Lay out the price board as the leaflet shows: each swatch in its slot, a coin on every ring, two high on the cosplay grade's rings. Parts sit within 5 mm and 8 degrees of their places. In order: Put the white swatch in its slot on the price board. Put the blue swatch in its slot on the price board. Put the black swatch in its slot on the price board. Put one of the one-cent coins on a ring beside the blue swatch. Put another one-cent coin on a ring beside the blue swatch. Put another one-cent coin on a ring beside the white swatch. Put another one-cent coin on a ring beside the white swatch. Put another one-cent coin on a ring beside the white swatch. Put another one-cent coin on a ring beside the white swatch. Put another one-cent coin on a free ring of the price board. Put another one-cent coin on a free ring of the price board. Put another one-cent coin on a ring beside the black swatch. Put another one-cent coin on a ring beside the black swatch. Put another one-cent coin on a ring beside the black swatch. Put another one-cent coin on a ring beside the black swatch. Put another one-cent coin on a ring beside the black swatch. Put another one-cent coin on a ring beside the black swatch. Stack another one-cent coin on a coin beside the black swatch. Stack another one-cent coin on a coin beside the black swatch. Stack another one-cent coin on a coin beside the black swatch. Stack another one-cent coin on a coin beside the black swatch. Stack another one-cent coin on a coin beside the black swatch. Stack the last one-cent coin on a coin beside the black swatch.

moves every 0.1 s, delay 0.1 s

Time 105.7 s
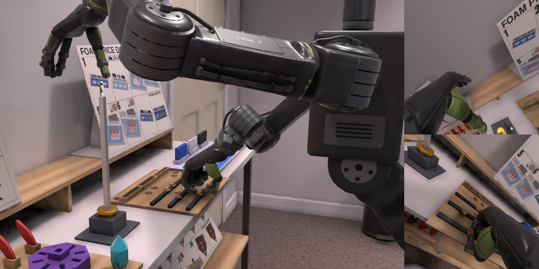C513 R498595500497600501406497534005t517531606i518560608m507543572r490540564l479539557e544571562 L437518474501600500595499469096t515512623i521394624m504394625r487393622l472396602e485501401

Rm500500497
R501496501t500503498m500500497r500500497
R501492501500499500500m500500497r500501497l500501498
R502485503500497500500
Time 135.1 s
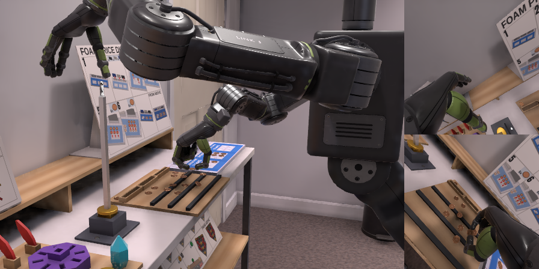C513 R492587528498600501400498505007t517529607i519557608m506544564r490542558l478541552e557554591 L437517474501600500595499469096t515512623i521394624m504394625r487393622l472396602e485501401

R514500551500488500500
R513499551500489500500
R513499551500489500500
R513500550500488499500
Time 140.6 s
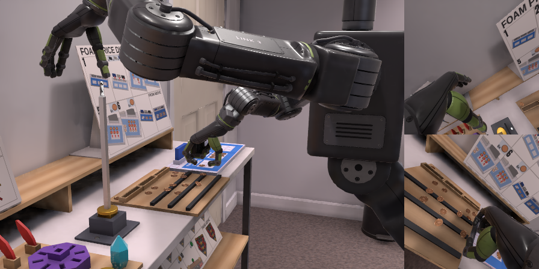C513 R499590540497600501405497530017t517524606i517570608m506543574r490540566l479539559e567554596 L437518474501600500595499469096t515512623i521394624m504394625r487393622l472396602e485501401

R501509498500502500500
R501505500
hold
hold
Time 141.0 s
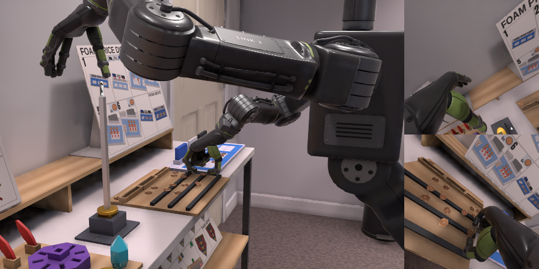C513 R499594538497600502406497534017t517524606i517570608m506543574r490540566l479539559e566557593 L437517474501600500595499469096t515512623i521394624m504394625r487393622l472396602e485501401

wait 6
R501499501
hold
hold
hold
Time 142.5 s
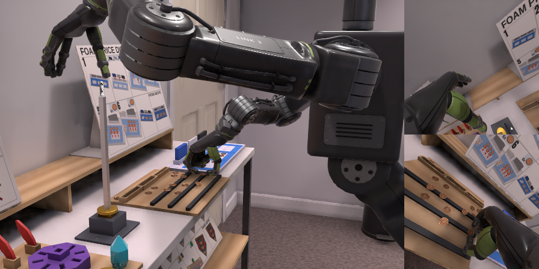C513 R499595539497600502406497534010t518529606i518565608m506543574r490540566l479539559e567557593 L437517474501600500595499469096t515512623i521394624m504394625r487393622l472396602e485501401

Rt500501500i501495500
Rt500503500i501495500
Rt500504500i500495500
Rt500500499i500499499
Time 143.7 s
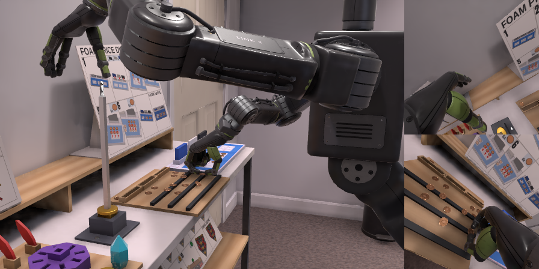C513 R499594539497600502406497534005t518532606i518560609m506543569r490540561l479539555e566557593 L437517474501600500595499469096t515512623i521394624m504394625r487393622l472396602e485501401

R503481508500493500500t499502499m500500497r500501498l500501498e505482513
R507483520500488499500
R510488532500484499500
R512494538499482499500m500501499r499501499l500501499
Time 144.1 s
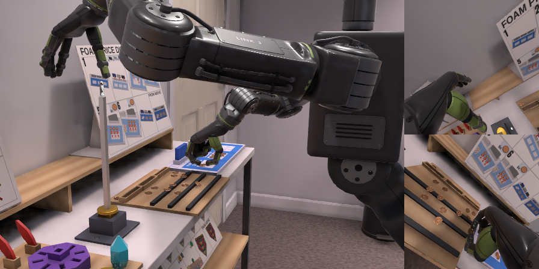C513 R500588543498600502403498523005t518532606i518560609m506544565r490541559l479540553e570550599 L437518474501600500595499469096t515512623i521394624m504394625r487393622l472396602e485501401

R513498540499482499500
R513499540500483499500
R513499540500483500500
R512500539499482500500
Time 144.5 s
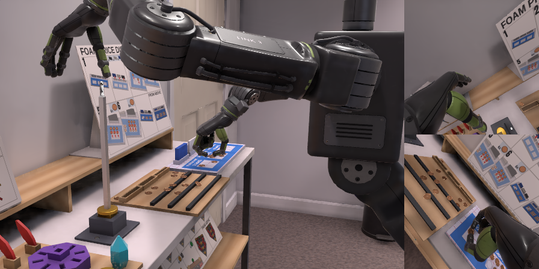C513 R505587560500600502400500496005t518532607i518560609m506544564r490542558l478541552e590535608 L437517474501600500595499469096t515512623i521394624m504394625r487393622l472396602e485501401

R512500539499482499500
R512503539500483499500
R511506536500483500500
R508511524500487500500
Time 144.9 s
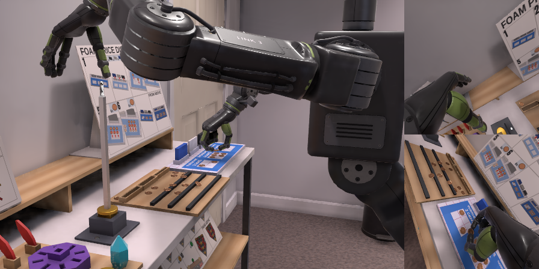C513 R510588578501600501404501471005t518532607i518560609m506544564r490542558l478541552e603525609 L437517474501600500595499469096t515512623i521394624m504394625r487393622l472396602e485501401

R504515512500492500500
R502514504500495500500
R502508500
R501503499
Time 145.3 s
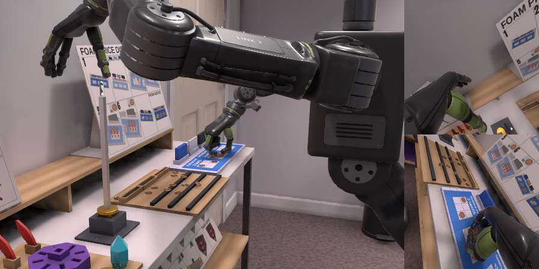C513 R512594585501600501410501457005t518532607i518560609m506544564r490542558l478541552e604524609 L437517474501600500595499469096t515512623i521394624m504394625r487393622l472396602e485501401

hold
hold
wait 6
R501499498
hold
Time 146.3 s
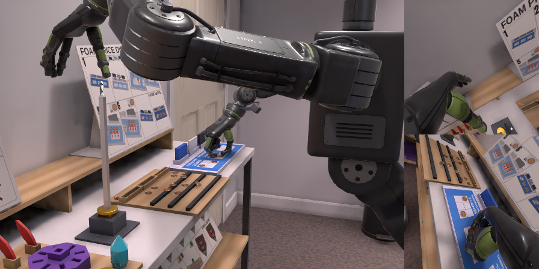C513 R512595585501600501410501457005t518532607i518560609m506544564r490542558l478541552e604525609 L437517474501600500595499469096t515512623i521394624m504394625r487393622l472396602e485501401

hold
hold
R501500499501499500500t500501499i501497498
R502502498t500500499i500499500
Rt500498500i500502500
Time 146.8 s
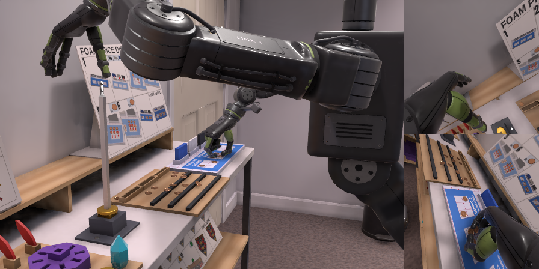C513 R512595585501600501410501457005t518532607i518560609m506544564r490542558l478541552e604525609 L437517474501600500595499469096t515512623i521394624m504394625r487393622l472396602e485501401

Rt499495500i499505500
R500495499t499490501i499511499m500499502r500500502l500500502
R500490499500501500500t499494501i499508499m500499505r500499504l500500503
R499484496500503500500t500497500m500499507l500499503
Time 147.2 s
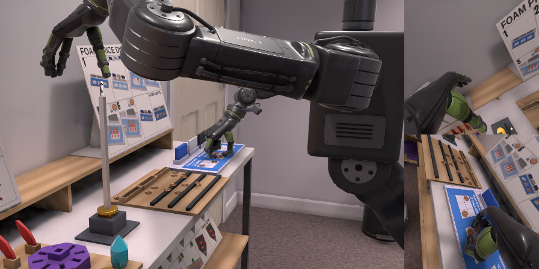C513 R513595585501600502410501456013t517527607i518565608m506544565r490541558l478541553e604525609 L437517474501600500595499469096t515512623i521394624m504394625r487393622l472396602e485501401

R497480491500506501500m500500506r500500504l500500503
R489482476500509501500m500500505r500501503
R482488460500511500500r500500502l500500502
R478494451500513500500r500500502
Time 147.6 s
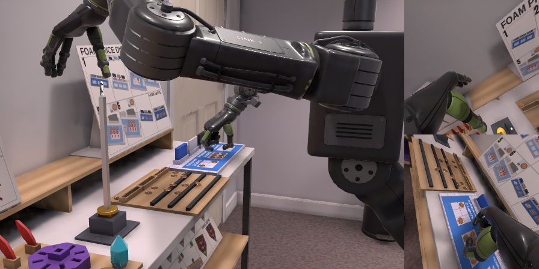C513 R511588580500600501407501464018t517524607i517570608m506543572r490541563l478541557e603524609 L437517474500600500595499469096t515512623i521394624m504394625r487393622l472396602e485501401

R476497450500514500500e460526498
R476498450500514501500l501500501
R477498450500513501500r500499501
R478499450500513501500
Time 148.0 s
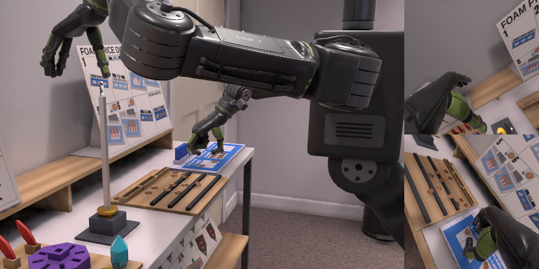C513 R501587559500600501401500483018t517524607i517570608m506543574r490541565l478540558e587535608 L437517474501600500595499469096t515512623i521394624m504394625r487393622l472396602e485501401

R477498451500514501500l500499501
R477499451500514501500
R477499451500513501500e443523463
R478499451501513501500e445518458
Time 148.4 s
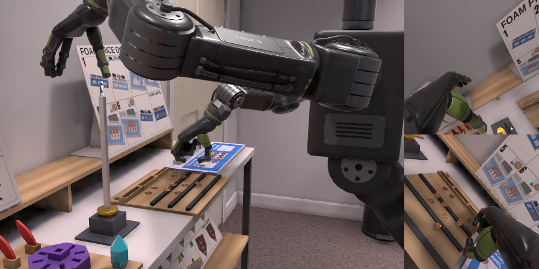C513 R491587538499600500400499504018t517524607i517570608m506543574r490540566l478540559e563550596 L437517474501600500595499469096t515512623i521394624m504394625r487393622l472396602e485501401

R478499451501513501500l501500500e449515453
R478502451500513501500e455513449
R480506455500512500500
R486511469500510501500
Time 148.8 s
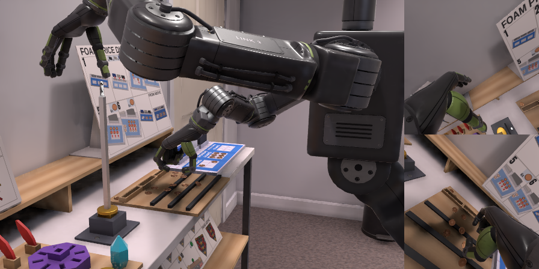C513 R481587516498600501403498523018t517524607i517570608m506543574r490540566l479539559e542557576 L437517474501600500595499469096t515512623i521394624m504394625r487393622l472396602e485501401

R494514485500506501500
R499513496500503501500
R501509500
R501504500
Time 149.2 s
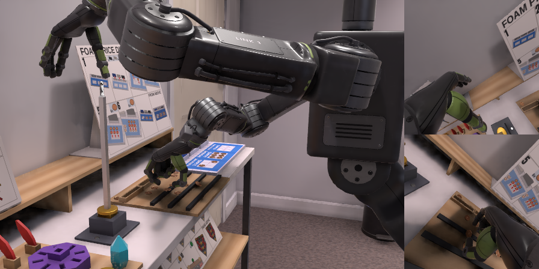C513 R477593507498600501406497534018t517524607i517570608m506543574r490540566l479539559e537561565 L437518474501600500595499469096t515512623i521394624m504394625r487393622l472396602e485501401

hold
hold
hold
hold
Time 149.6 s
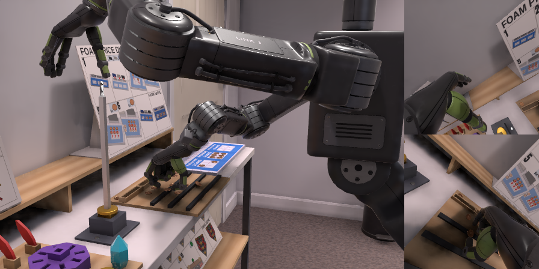C513 R477594507497600501406497534018t517524607i517570608m506543574r490540566l479539559e537561565 L437518474501600500595499469096t515512623i521394624m504394625r487393622l472396602e485501401

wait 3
R501499501
R501499502
hold
R502499501
hold
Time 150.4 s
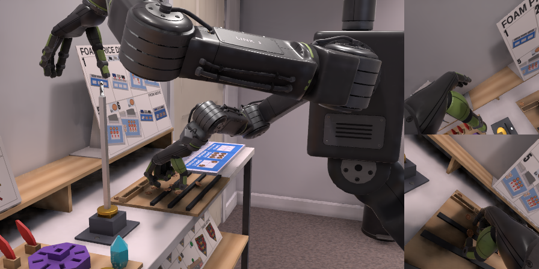C513 R477594507497600501406497534018t517524607i517570608m506543574r490540566l479539559e537561565 L437518474501600500595499469096t515512623i521394624m504394625r487393622l472396602e485501401

hold
R501502500t500505500i500495500
R501503500
R501502500i500495500
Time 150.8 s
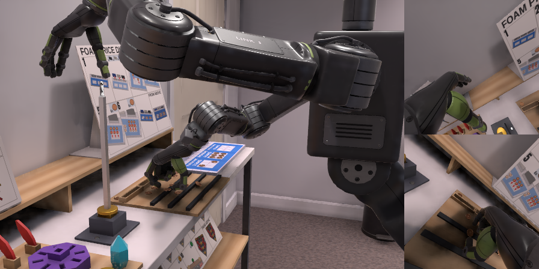C513 R477595507497600501406497534016t517525607i517569608m506543574r490540566l479539559e537561565 L437518474501600500595499469096t515512623i521394624m504394625r487393622l472396602e485501401

Rt500502500i500495500
Ri500495500
Rt500502500i500495500
Rt500503500i500495500
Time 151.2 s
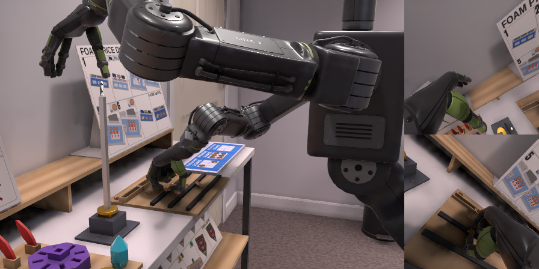C513 R477595507497600501406497534009t517529607i518562608m506543574r490540566l479539559e538562565 L437518474501600500595499469096t515512623i521394624m504394625r487393622l472396602e485501401

Rt500504500i500495500
Rt500500499i500499499
Rt501502498i501497498m500500498r500500498l500500499
Rt501503498m500500497r500500497l500500497
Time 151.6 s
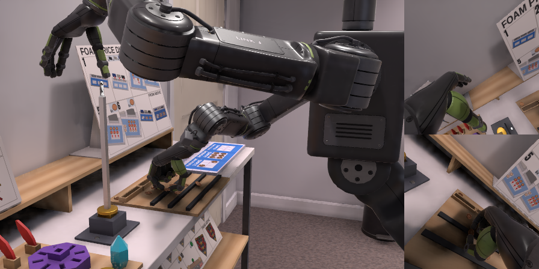C513 R477595507497600501406497534006t517531607i518560609m506543574r490540566l479539559e537562565 L437517474501600500595499469096t515512623i521394624m504394625r487393622l472396602e485501401

Rt501504498i501496498m500500497
Rt500503499m500500497r500500497
R501499501m500500497r500500497l501501498
R501496501m500500497l501501498
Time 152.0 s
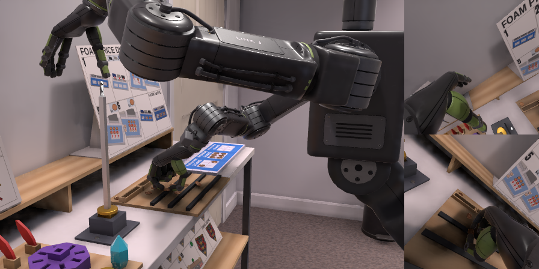C513 R477595507497600501406497534005t518532606i518560608m507543571r490540563l479539556e538562565 L437518474501600500595499469096t515512623i521394624m504394625r487393622l472396602e485501401

R501491501m500500497r500500497l501501498
R502484503500498500500m500500497r500501498l500500498
R504480509500496500500
R510483526500493500500e512488529
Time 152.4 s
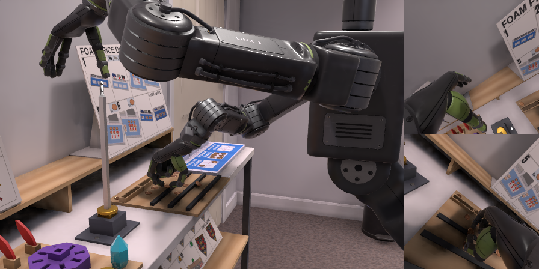C513 R477592508497600501405497532005t518532607i518560608m507543567r490540560l479541554e537560566 L437518474501600500595499469096t515512623i521394624m504394625r487393622l472396602e485501401

R517488542500491499500m500501499r500501499l500501499e526487544
R520494550499491499500e538487549
R521497552499491500500e545486547
R521499552500490500500r500501499e550483544
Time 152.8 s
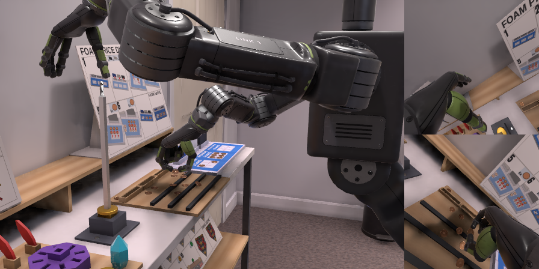C513 R482587523498600501402498521005t518532607i518560608m507544565r490541558l478541553e547555582 L437517474501600500595499469096t515512623i521394624m504394625r487393622l472396602e485501401

R521500551500490499500e552480539
R520499551500491499500e552476533
R520500551500491499500e552473528
R520499551500490500500
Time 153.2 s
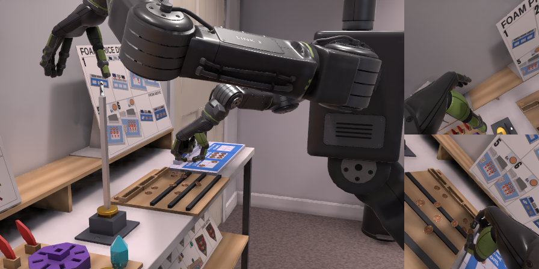C513 R491587546499600501400499507005t518532607i518560608m507544565r490542558l478541552e569547600 L437517474501600500595499469096t515512623i521394624m504394625r487393622l472396602e485501401

R520499551500490500500
R520499551499491500500
R520500551499491499500
R520499551500490499500
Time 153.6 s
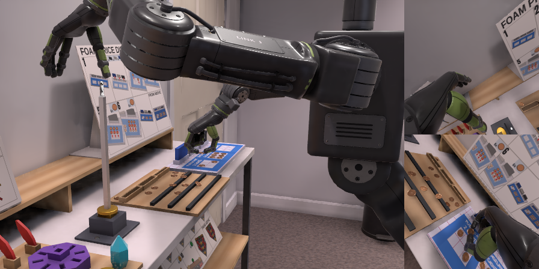C513 R499587569499600500400499492005t518532607i518560608m507544565r490542558l478541552e590534608 L437517474501600500595499469096t515512623i521394624m504394625r487393622l472396602e485501401

R519499551500490500500
R519499551500491500500
R520499551501491500500
R520499550501490500500
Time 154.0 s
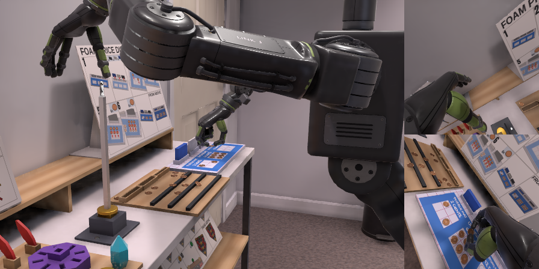C513 R507587591500600500402500478005t518532607i518560608m507544565r490542558l478541552e603524609 L437517474501600500595499469096t515512623i521394624m504394625r487393622l472396602e485501401

R520500550500490499500
R520503549500490499500
R518506546500490500500
R513511530500492500500
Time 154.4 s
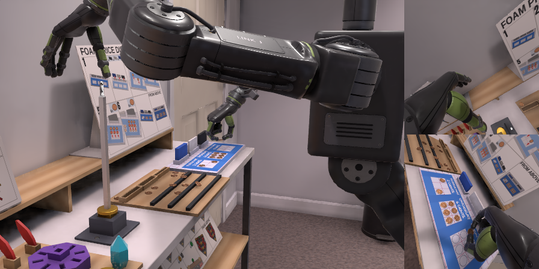C513 R515588614501600500407501465005t518532607i518560608m507544565r490542558l478541552e607521609 L437517474501600500595499469096t515512623i521394624m504394625r487393622l472396602e485501401

R507515514501495500500
R502513504
R501508500501499499500
hold
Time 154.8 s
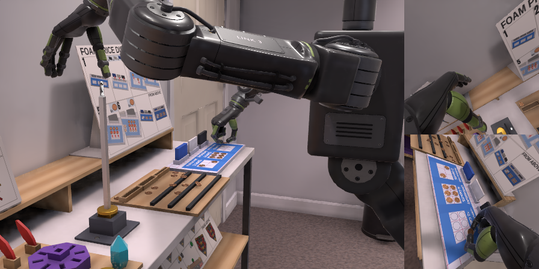C513 R519594623501600501410501457005t518532607i518560608m507544565r490542558l478541552e605523609 L437517474501600500595499469096t515512623i521394624m504394625r487393622l472396602e485501401

R501500499
hold
R500499499
hold
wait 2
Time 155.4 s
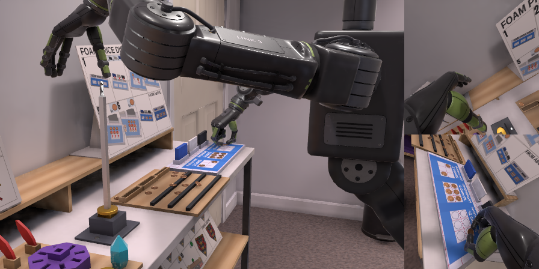C513 R519595623501600501410502457005t518532607i518560608m507544565r490542558l478541552e604524609 L437517474501600500595499469096t515512623i521394624m504394625r487393622l472396602e485501401

hold
hold
R500498497
hold
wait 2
